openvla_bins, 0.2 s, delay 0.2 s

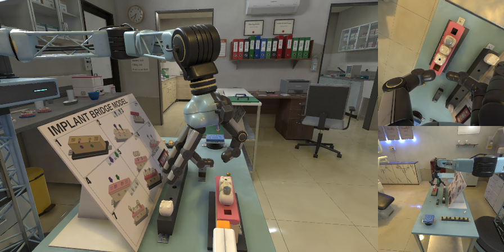R 72 90 500, 21 95 24, -94 26 -21, 21, tips 0 -24 158, 30 125 157, 0 21 160, -30 125 157. Camera 1224, -1 -96 -29

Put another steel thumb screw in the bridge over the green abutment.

126 125 146 114 75 111 35 128 128 128 128 128 128 128 128 128 128 128 128
